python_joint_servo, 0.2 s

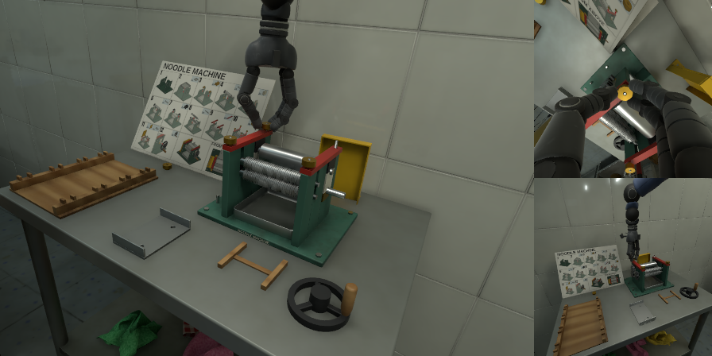R joints 100 49 -129 88 -59 8 -155, 799 -476 999, -1 0 -100, 24 -97 -1, 15, tips 0 -19 178, 15 18 178, -15 18 178. Torso joints 923. Camera 60 -482 1193, 91 -1 -42, 3 -100 8
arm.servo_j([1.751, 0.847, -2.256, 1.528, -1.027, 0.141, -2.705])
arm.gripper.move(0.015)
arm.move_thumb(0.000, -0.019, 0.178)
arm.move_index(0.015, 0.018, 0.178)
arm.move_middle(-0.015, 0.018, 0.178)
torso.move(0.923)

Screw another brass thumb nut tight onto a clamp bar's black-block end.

arm.servo_j([1.717, 0.864, -2.195, 1.519, -1.061, 0.122, -2.409])
arm.gripper.move(0.000)
arm.move_thumb(0.000, -0.014, 0.176)
arm.move_index(0.015, 0.016, 0.177)
arm.move_middle(-0.015, 0.016, 0.177)
